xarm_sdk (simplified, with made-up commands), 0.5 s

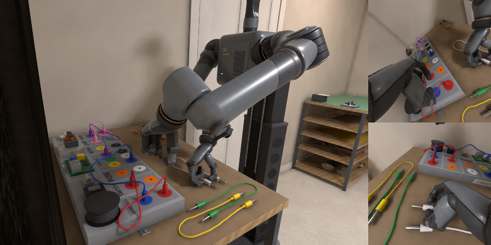R 408 292 1, -14 41 -90, 99 4 -13, 8, tips 19 30 107, 26 64 109, 6 44 75, -13 40 67. L 595 380 154, 0 0 -100, -24 97 0, 9, tips 17 -28 107, 26 -64 109, 6 -44 75, -13 -40 67. Base. Camera 761 864 408, -40 -87 -28, -91 41 4
right.set_servo_cartesian([407.5, 292.4, 0.7, -171.9, -24.4, 89.2])
right.set_gripper_position(70)
right.move_thumb(19.5, 29.6, 107.1)
right.move_index(25.5, 64.4, 109.0)
right.move_middle(5.6, 43.6, 75.3)
right.move_ring(-13.1, 40.4, 67.0)
left.set_servo_cartesian([594.6, 380.3, 154.2, 179.8, 0.0, -165.9])
left.set_gripper_position(84)
left.move_thumb(17.4, -28.2, 107.0)
left.move_index(25.5, -64.3, 108.9)
left.move_middle(5.6, -44.0, 75.1)
left.move_ring(-13.1, -40.1, 66.6)
base.move(0.0, 0.0, 0.0)

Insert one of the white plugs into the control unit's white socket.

right.set_servo_cartesian([405.7, 290.6, -7.4, -172.9, -24.2, 89.6])
right.set_gripper_position(31)
right.move_thumb(17.3, 29.3, 107.3)
right.move_index(25.3, 56.9, 109.0)
right.move_middle(5.6, 43.6, 75.2)
right.move_ring(-13.2, 40.5, 67.0)
left.set_servo_cartesian([594.8, 381.1, 154.1, 179.8, 0.0, -165.9])
left.set_gripper_position(87)
left.move_thumb(17.3, -28.3, 107.0)
left.move_index(25.6, -64.9, 108.9)
left.move_middle(5.6, -44.0, 75.0)
left.move_ring(-13.2, -40.1, 66.9)
